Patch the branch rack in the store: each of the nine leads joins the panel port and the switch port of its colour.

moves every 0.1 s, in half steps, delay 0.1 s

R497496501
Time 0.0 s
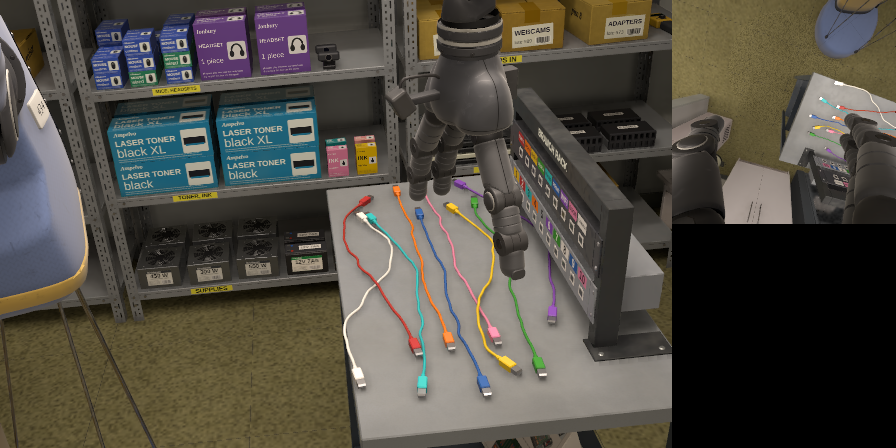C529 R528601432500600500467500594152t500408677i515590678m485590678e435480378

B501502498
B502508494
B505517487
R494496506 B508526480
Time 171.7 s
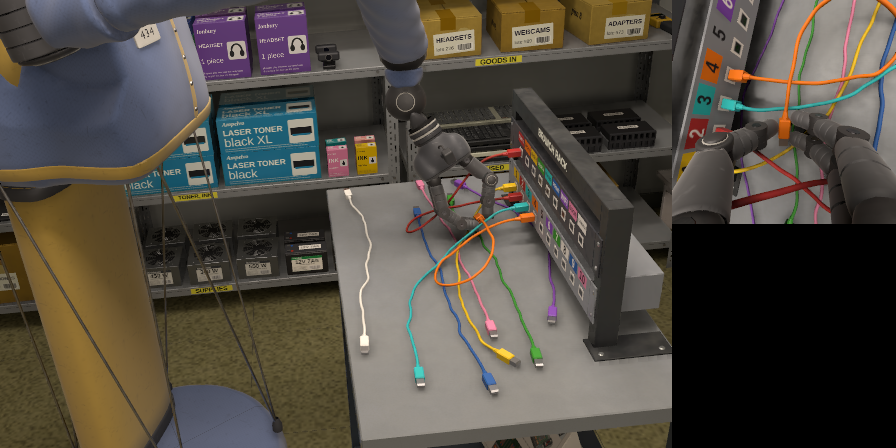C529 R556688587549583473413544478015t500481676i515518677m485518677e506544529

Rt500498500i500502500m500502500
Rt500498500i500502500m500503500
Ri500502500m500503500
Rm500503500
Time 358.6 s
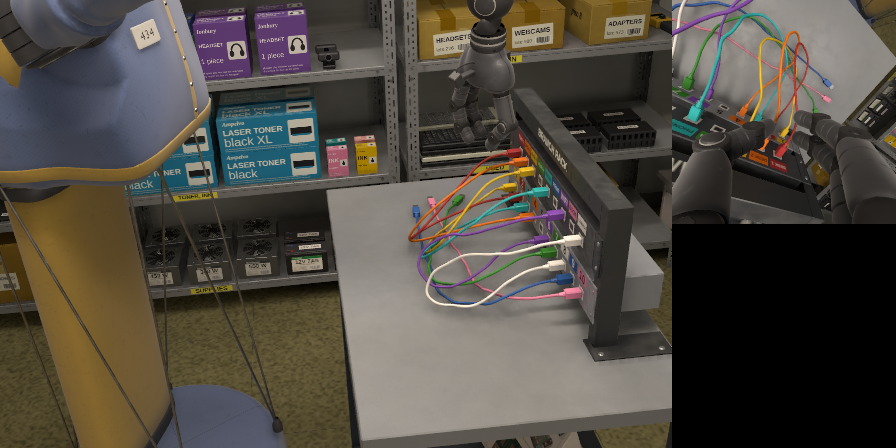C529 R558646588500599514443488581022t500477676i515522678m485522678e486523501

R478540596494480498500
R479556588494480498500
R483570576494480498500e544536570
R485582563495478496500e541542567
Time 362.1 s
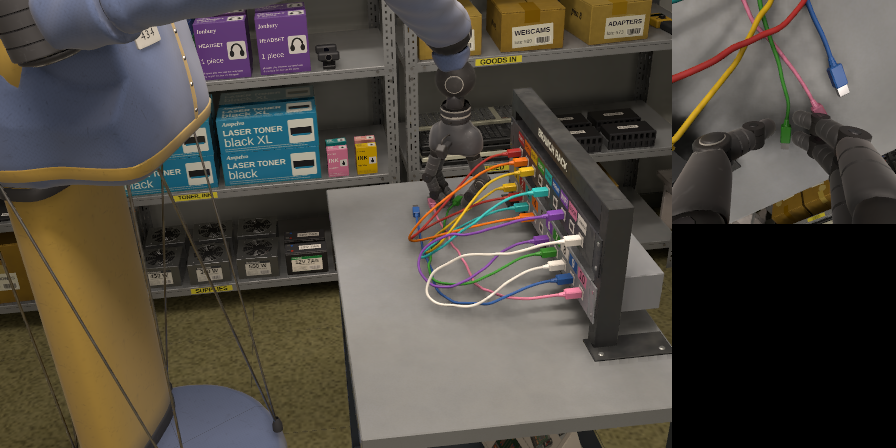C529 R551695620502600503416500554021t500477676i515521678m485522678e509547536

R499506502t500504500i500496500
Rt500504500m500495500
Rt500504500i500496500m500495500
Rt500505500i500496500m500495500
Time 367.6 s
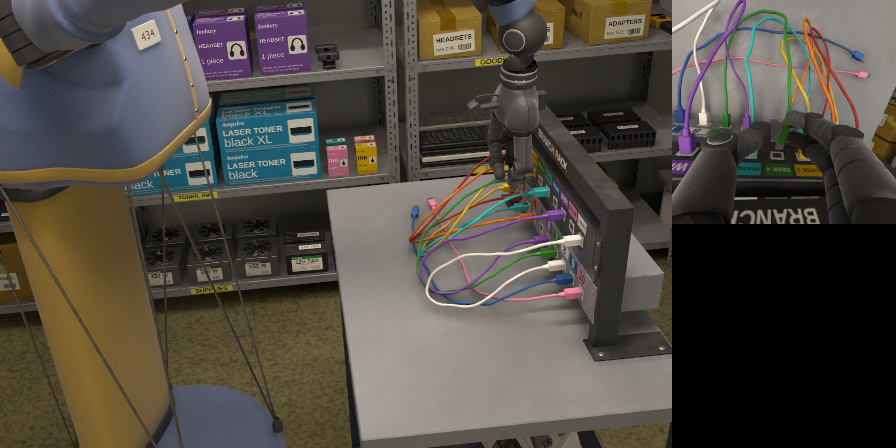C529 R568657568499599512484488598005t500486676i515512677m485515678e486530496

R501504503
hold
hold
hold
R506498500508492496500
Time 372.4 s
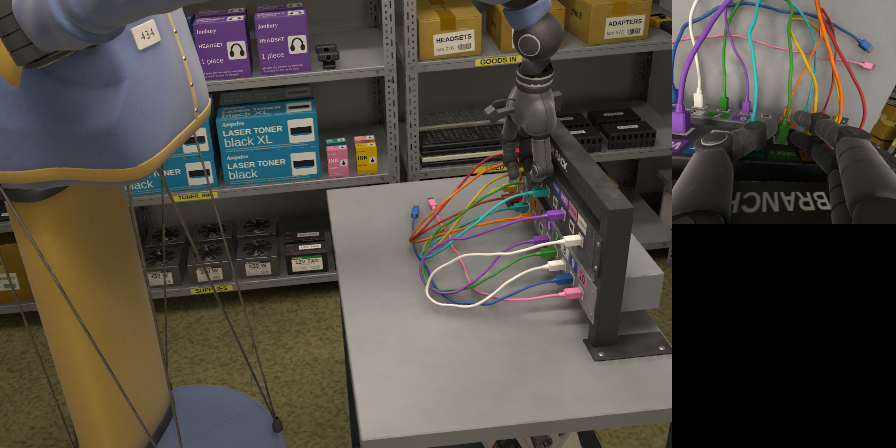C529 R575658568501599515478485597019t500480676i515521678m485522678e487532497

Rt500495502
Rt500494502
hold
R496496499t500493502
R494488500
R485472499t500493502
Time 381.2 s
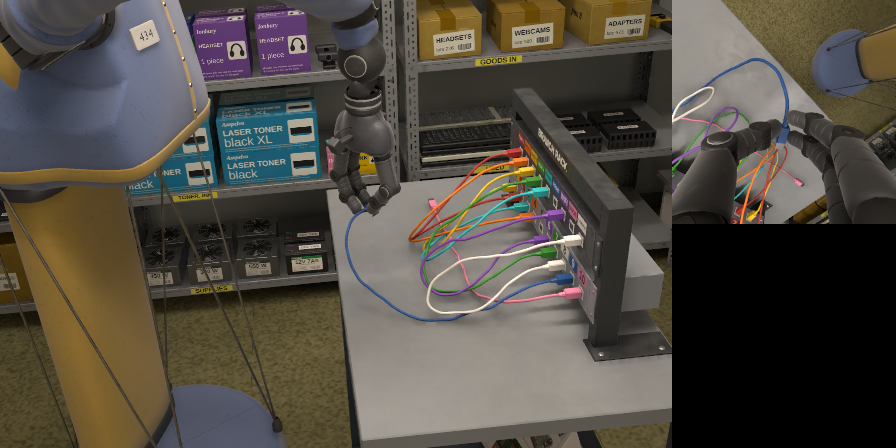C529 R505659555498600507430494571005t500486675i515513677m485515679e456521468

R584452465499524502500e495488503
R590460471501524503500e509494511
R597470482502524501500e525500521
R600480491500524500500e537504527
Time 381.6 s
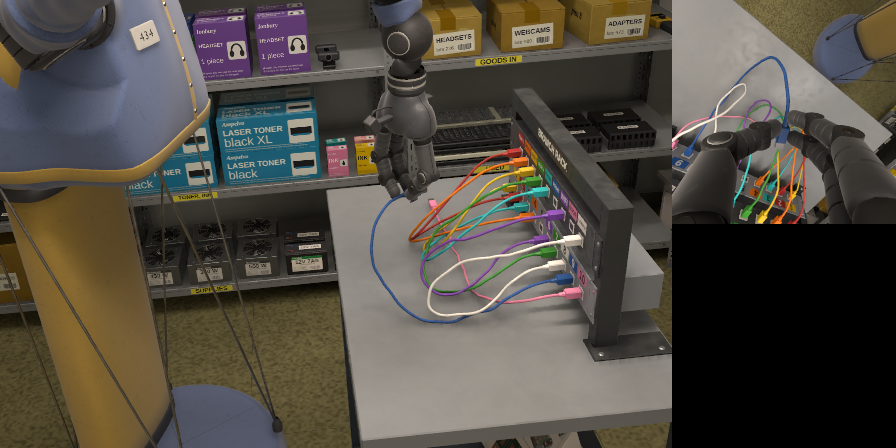C529 R522649546497600508443492582005t500486675i515513677m485515679e455518468

R601492500500524500500e549512536
R601498507500524500500e554518539
R601504509500522500500e556524542
R598510510501524498500e556530542
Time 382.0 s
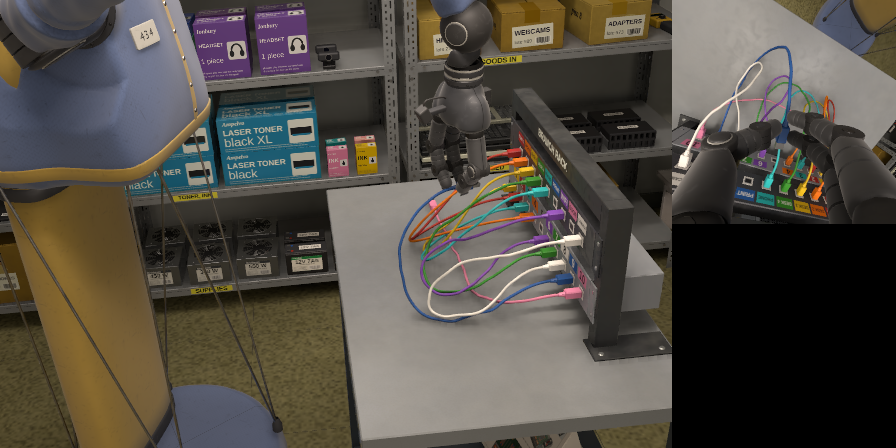C529 R544647545497600509459490591005t500486675i515513677m485515679e464520476

R590520509501524498500e551534536
R575530508501524498500e549540531
R554536508501522498500e537542521
R536536506501518498500e526540511
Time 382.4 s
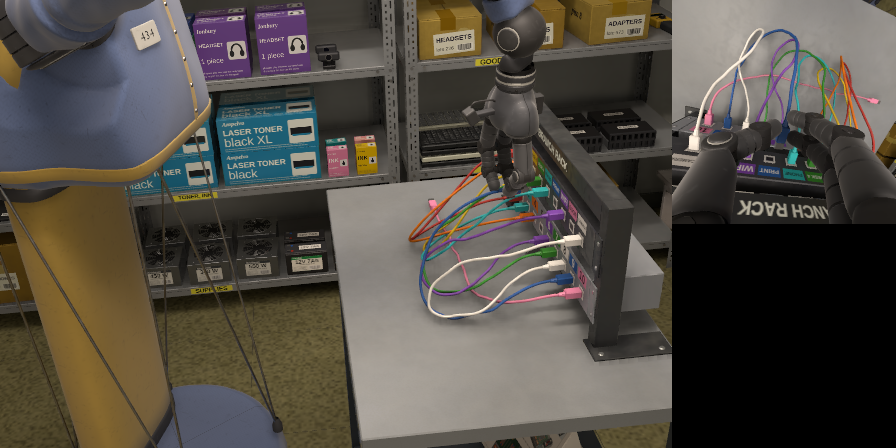C529 R563651546498599511475489596005t500486675i515513677m485515679e475525484

R520528504501512498500e518534504
R511520504501508498500e512524502
R505512504
R501506503
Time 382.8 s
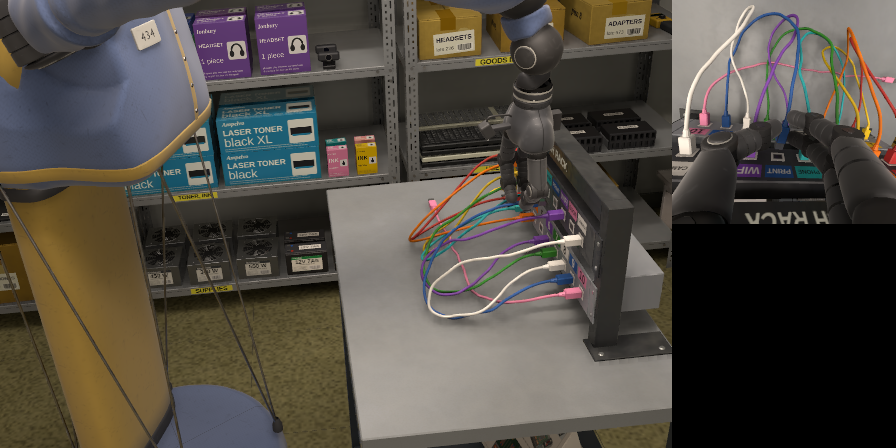C529 R569658546500599512484489598005t500486675i515513677m485515679e479531486

hold
hold
hold
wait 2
R499496504
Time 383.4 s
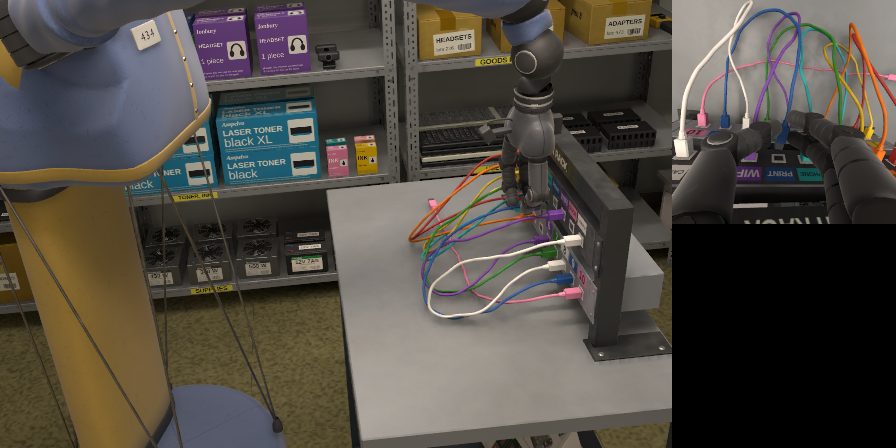C529 R569659546500599512485489598005t500486675i515513677m485515679e479532486

hold
R499496504
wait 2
R502496501503496497500
R506496500508492494500
R509496499510490495500
R508496501510490495500
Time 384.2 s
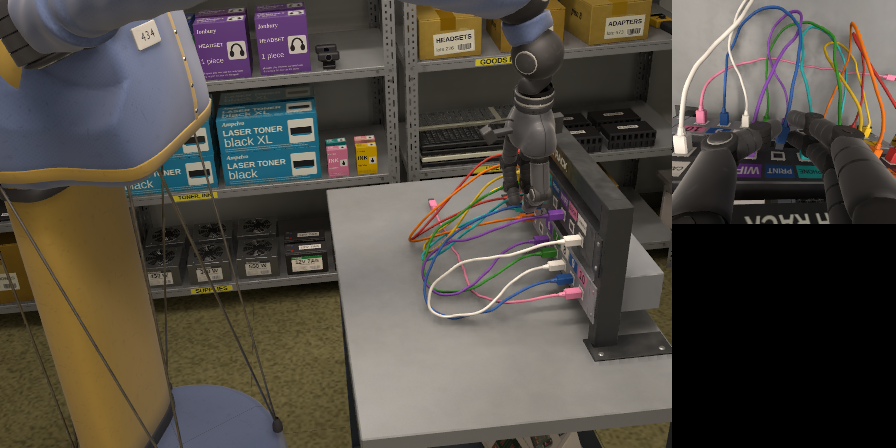C529 R570659546502599514482486597005t500486675i515513677m485515679e478532484

R509496503
R508498503503498499500
R509496505
R507496504
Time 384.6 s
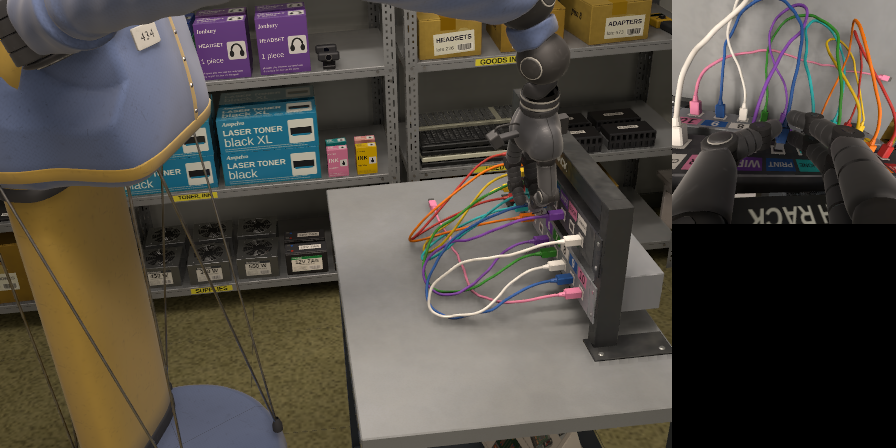C529 R572659546503598519477482596005t500486675i515513677m485515679e477534482

R505496504498500499500
R503498503496500499500
R505496504494500498500
R505496504
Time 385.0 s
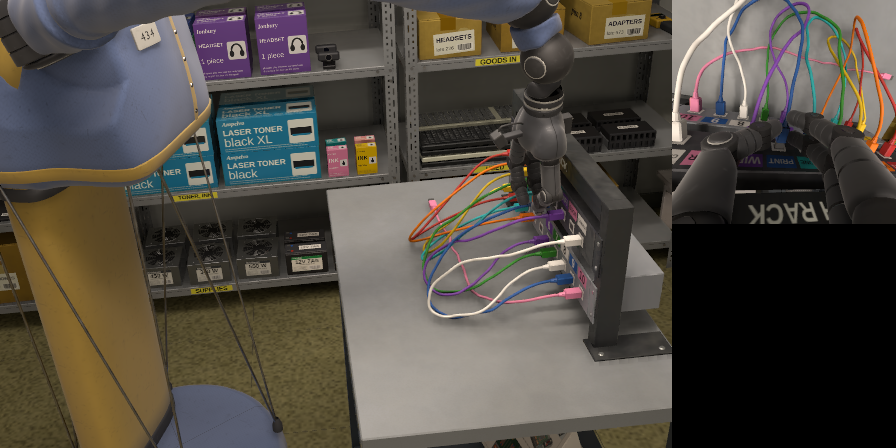C529 R574659546503598518477483596005t500486675i515512677m485515679e478534484

hold
R503498503498500499500
hold
hold
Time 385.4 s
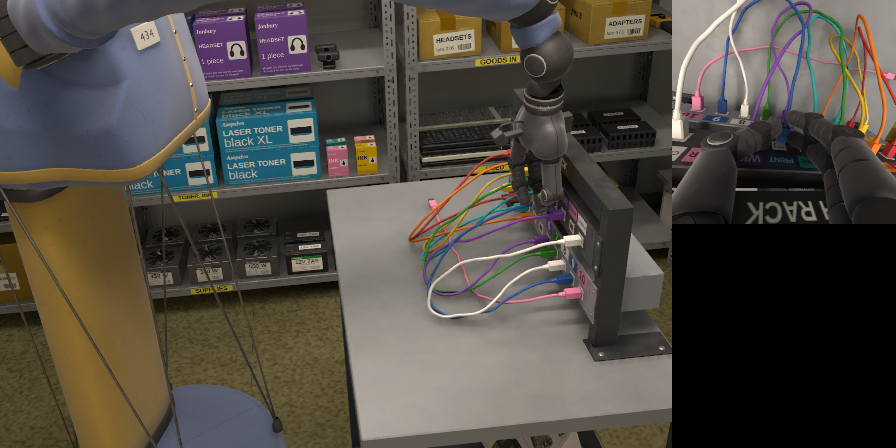C529 R574659546503599516477485596005t500486675i515513677m485515679e479534485

R506496502t500512495i500492497m500486494
R509496503t500513495
R511496504m500485494
R513496504i500491497
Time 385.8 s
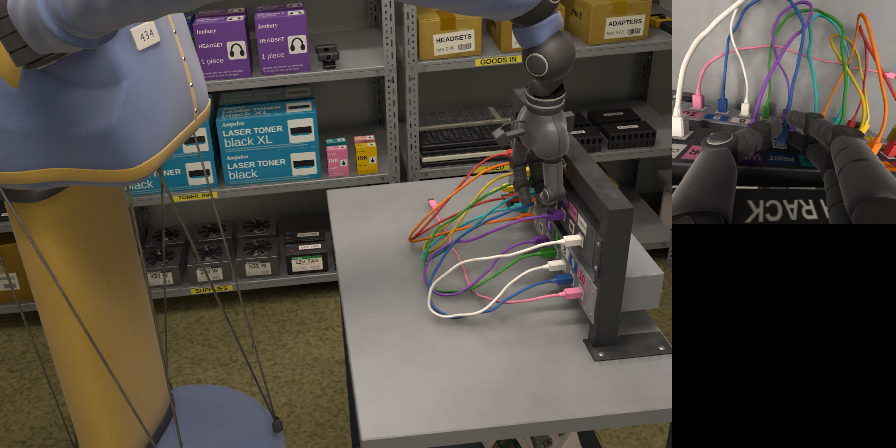C529 R575659547503599516477485596005t500486675i515512677m485515679e480534486

R518496504t500513494
R521498505
R521498505
R523498506
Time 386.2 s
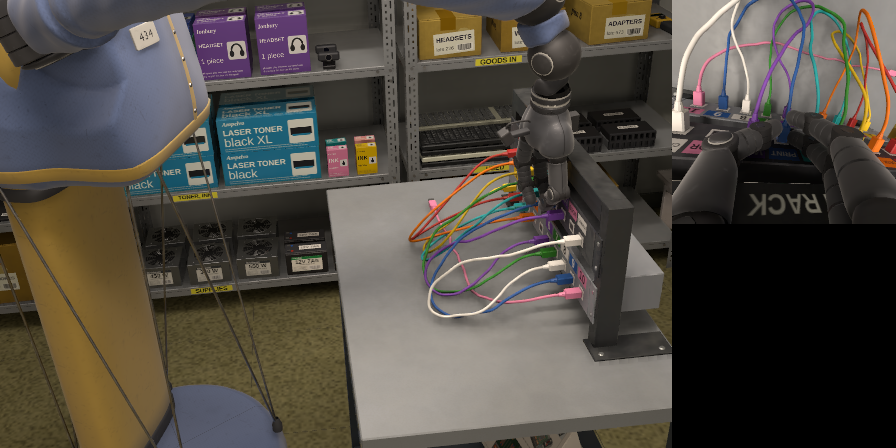C529 R576659546502599516477485596005t500486675i515512677m485515679e481534487

R523498506
R523498506
hold
R519498506
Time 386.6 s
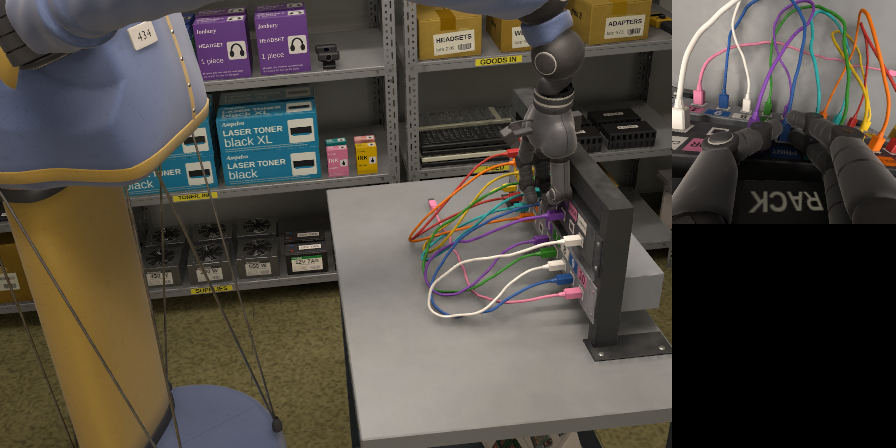C529 R577658546501599516477485596005t500487675i515512677m485515679e483534489

R509498505
R501498504e492496491
R494498504
R490498505
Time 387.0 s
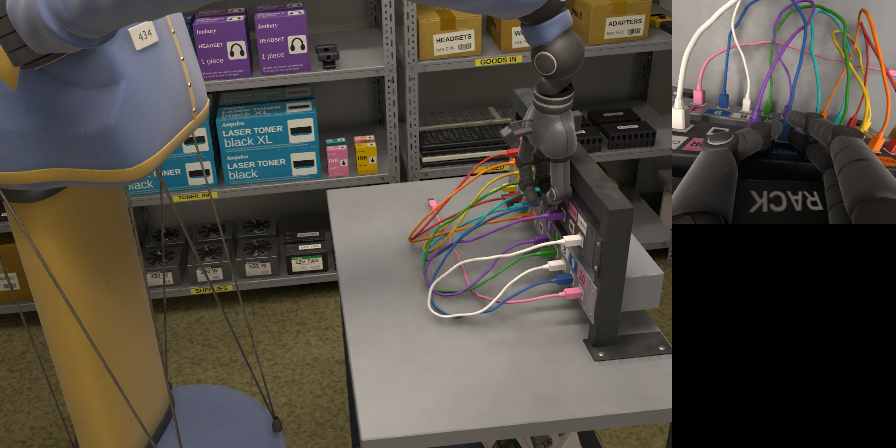C529 R577658546502599516477485596005t500486676i515512677m485515679e482534488

hold
R492498506
hold
hold
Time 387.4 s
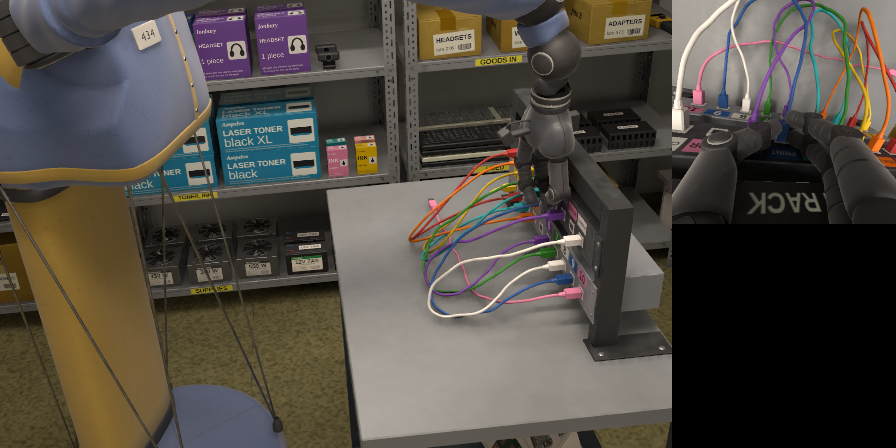C529 R577658547503599516477485596005t500486676i515511677m485514679e481533487

R501498504
R504498506
hold
hold
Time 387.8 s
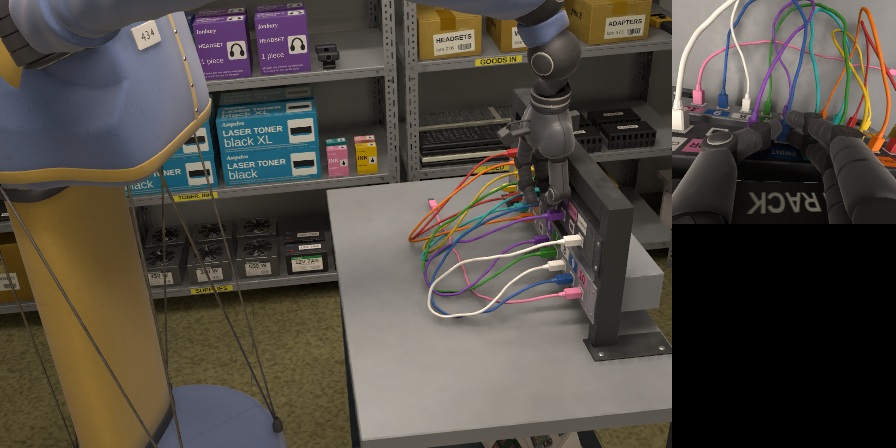C529 R577658547503599516477485596005t500486676i515511677m485514679e481533487

R499498504
R495498503
hold
hold
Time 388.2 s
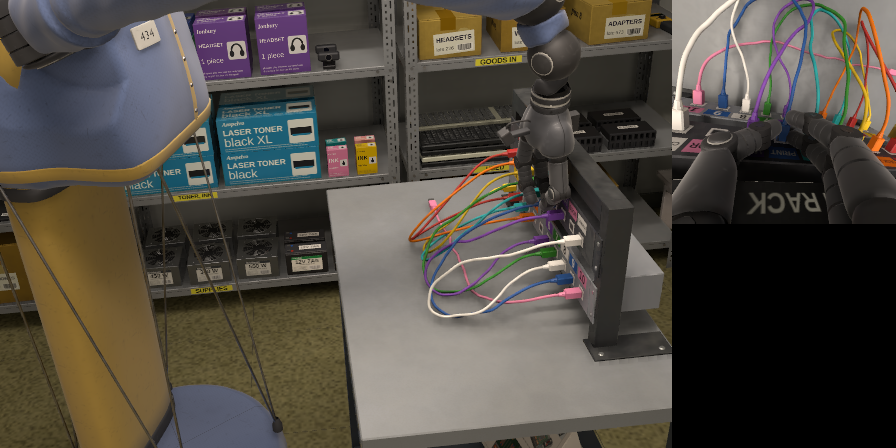C529 R577658547503599516477485596005t500486676i515511677m485514679e481533487

Rt500512495i500494497m500487495
Rt500504498i500500499m500495497
Rt500495500i500508501m500504499
Rt500492501i500510502m500507499
Rt500492501i500511502m500507499
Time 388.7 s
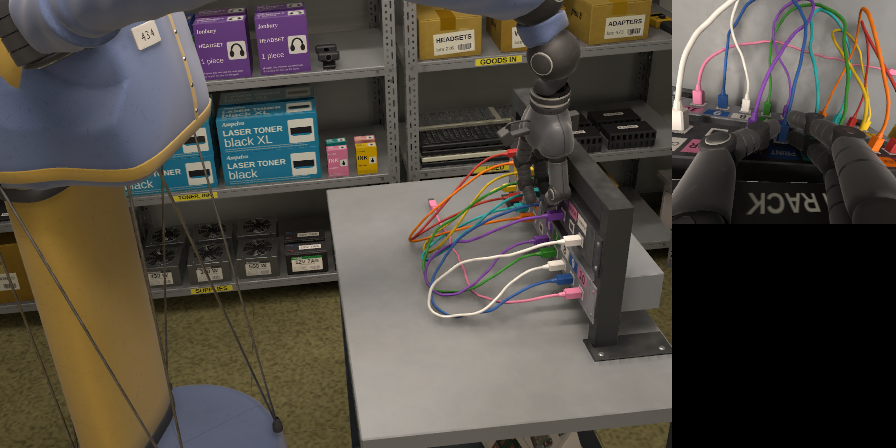C529 R577658547503599516477485596010t500483676i515515677m485516678e481533487

Rt500493501i500505501m500505500
Rt500493501m500502500
Rt500493501
hold
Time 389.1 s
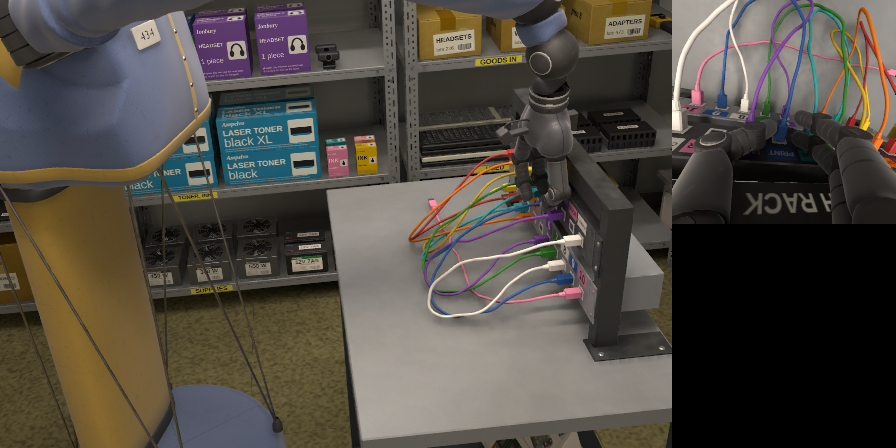C529 R576658547503599516477485596020t500479676i515522678m485521678e481533487

Rt500493502
R498494499
R496486499t500493503m500501501
R490472499t500493503
R482454498t500494502
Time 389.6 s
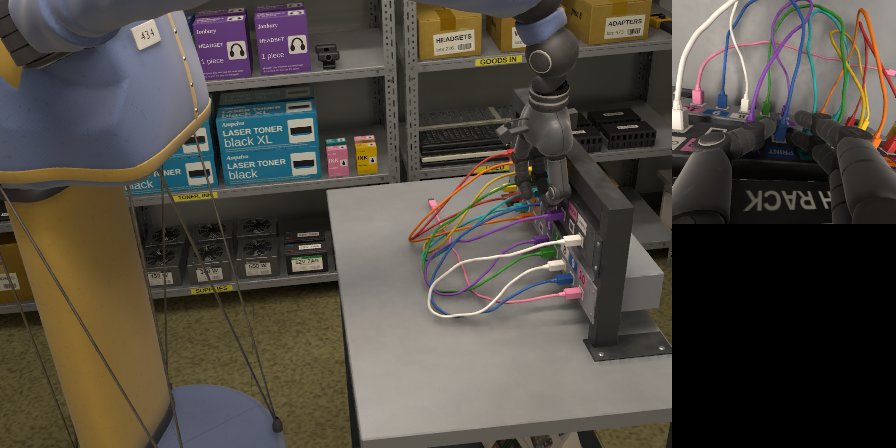C529 R576657547503599516477485596023t500476676i515522678m485522678e480533487

R465444511500498500500m500499500
R446450535499492502500t500503499e482468496
R438464564497482501500t500505499e494468511
R444480585496472501500t500505499e511474529
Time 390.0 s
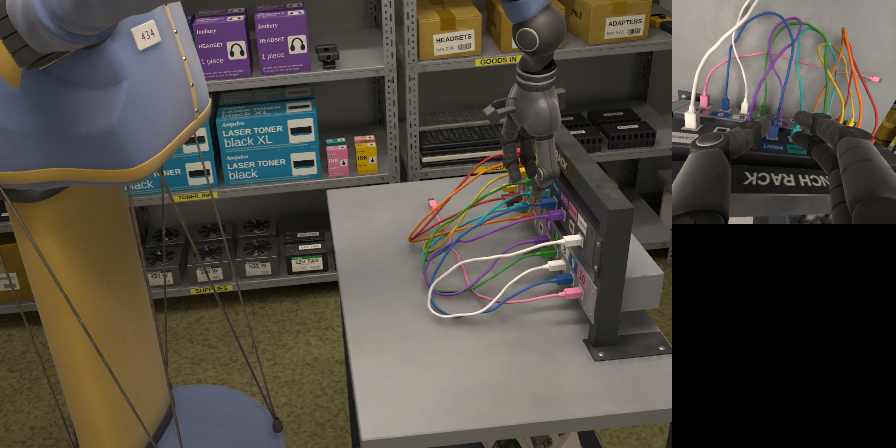C529 R571649548503599516476485596028t500471678i515522678m485522679e475526484

R450488597496464501500t500503499e522480541
R453494602496460501500e528482549
R453496602496460499500e529482552
R455496601496460499500e530480556
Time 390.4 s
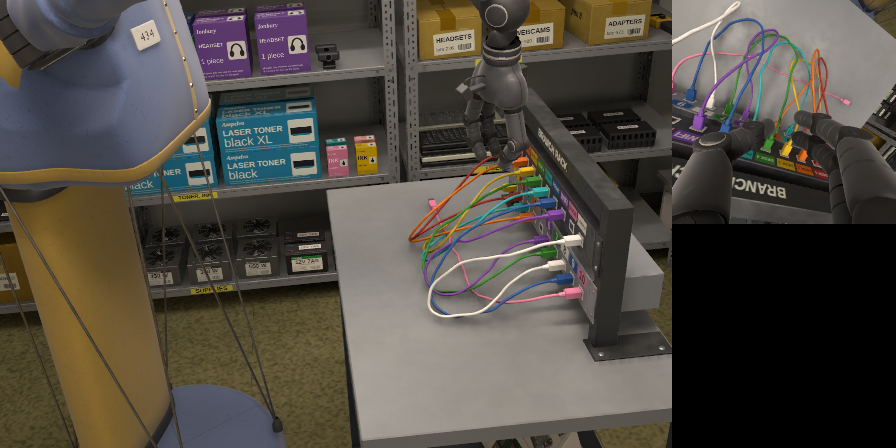C529 R559645568500599513453489587023t500477677i515522678m485522678e479521492

R455498601496460499500
R455504603496460499500
R458518600496460499500
R459532596497458497500e538504568
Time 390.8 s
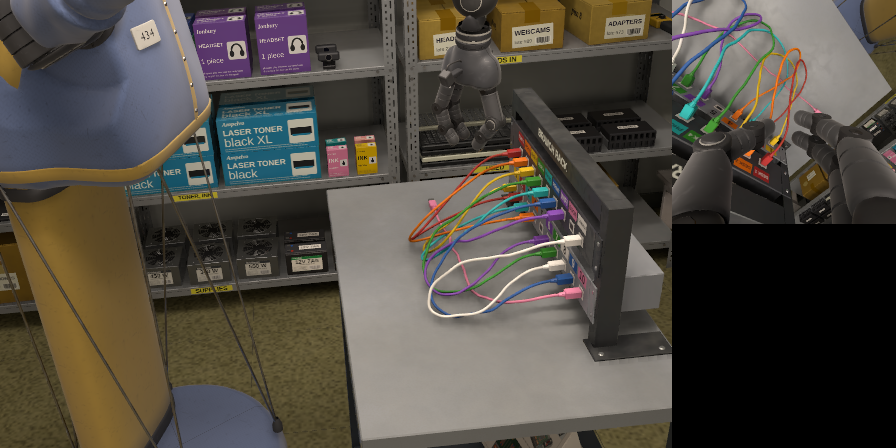C529 R550646588498600509430492571023t500477677i515522678m485522678e485516504

R462550587499458497500e539514566
R466564577499460497500
R472578564499460497500
R476588551497460495500
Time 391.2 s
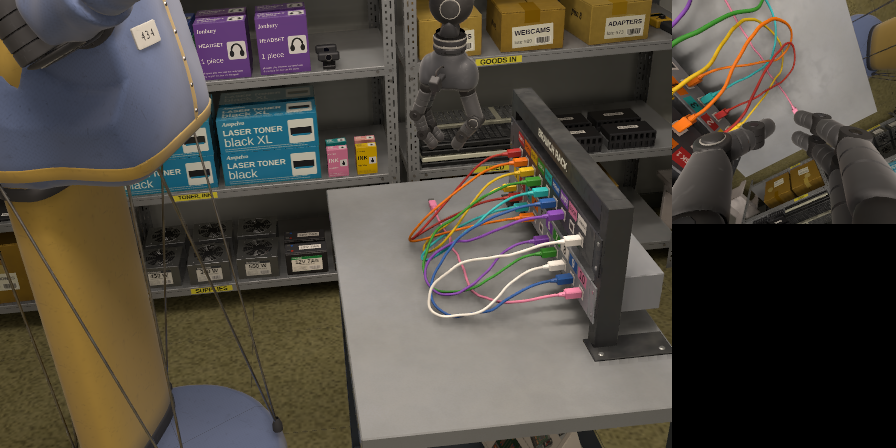C529 R543656607497600506412495547023t500477677i515522678m485522678e493518519

R483592539497460495500e537548546
R487590525499460496500e531544544
R492576516499462496500
R495562509499466496500
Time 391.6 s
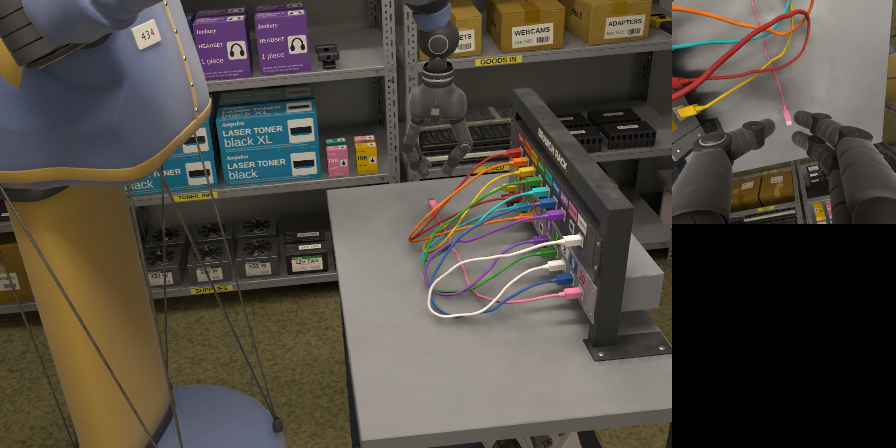C529 R540675615498600504402498519022t500477677i515522678m485522678e501527530

R496544505499474496500
R499530502501482496500
R499518502501490498500
R499510502
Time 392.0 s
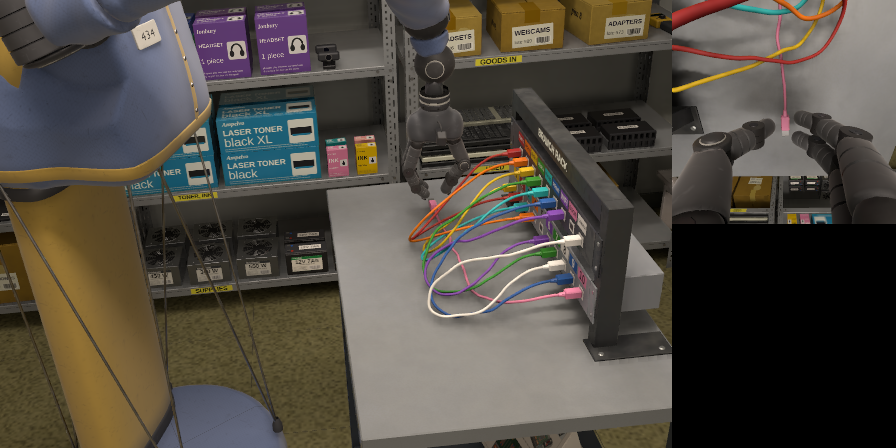C529 R539686616500600504400500499022t500477677i515522678m485522678e504532533

hold
hold
hold
R497498501
hold
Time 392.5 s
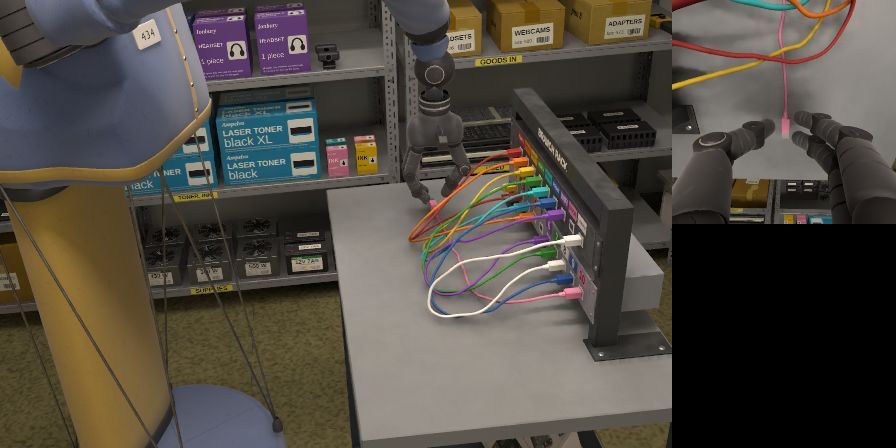C529 R539687616500600504400500497022t500477677i515522678m485522678e504533533

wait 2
R499504504500498500500
R496512505500496500500
R497522503500494500500
R497528503498494499500
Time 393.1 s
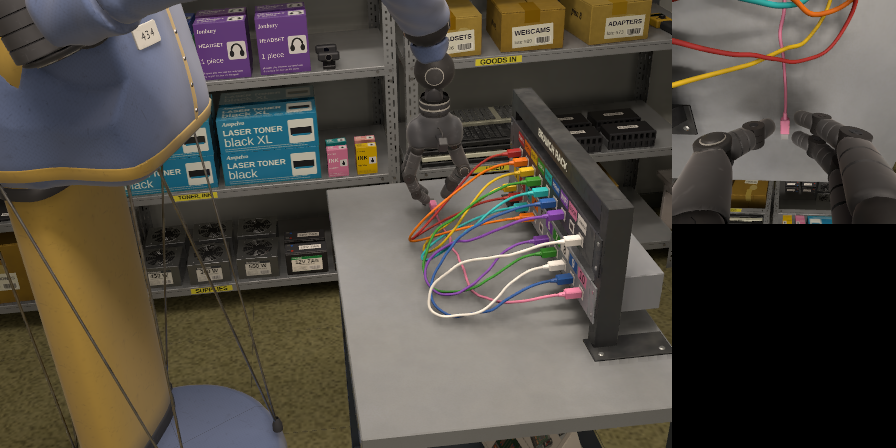C529 R539689616500600504400500496022t500477677i515522678m485522678e505534534

R497528503498494499500
R497520503500496500500
R497510501
hold
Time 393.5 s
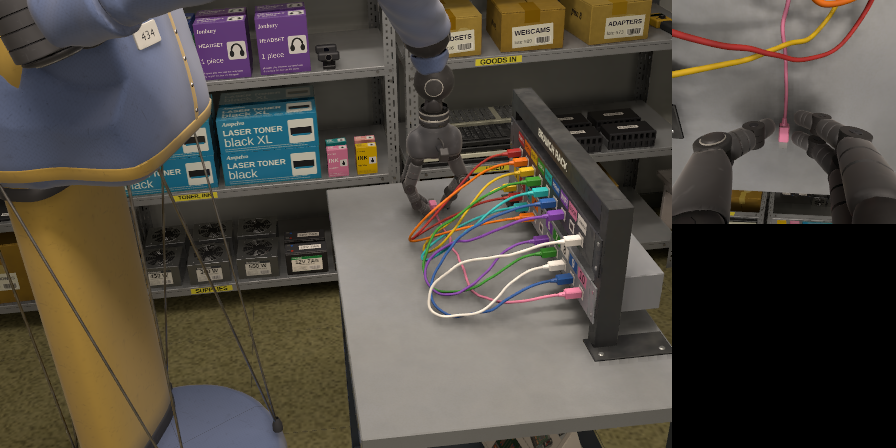C529 R539694616500600503400500492022t500477677i515522678m485522678e506538535

R499502502
R499502502
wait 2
R499504502t500505500i500495500m500494500
Re501502503
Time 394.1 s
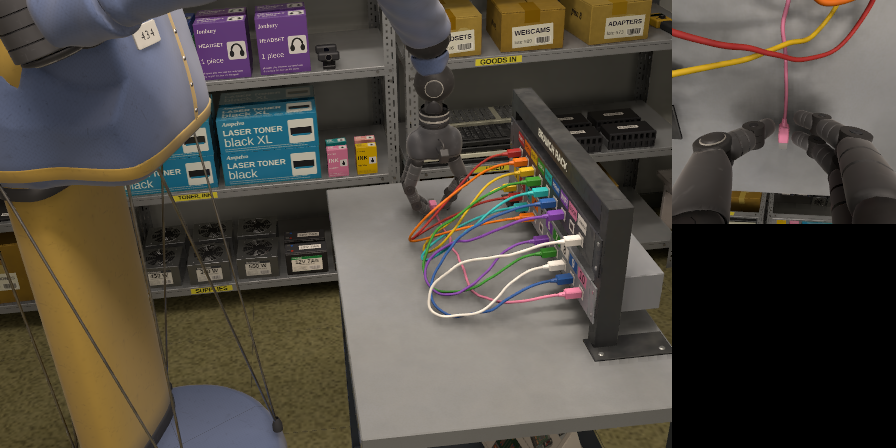C529 R539694616500600503400500492022t500477677i515522678m485522678e506538535

R497506501t500505500m500494500
Rt500505500i500495500m500494499
Rt500505500
Rt500501500i500496501m500499500
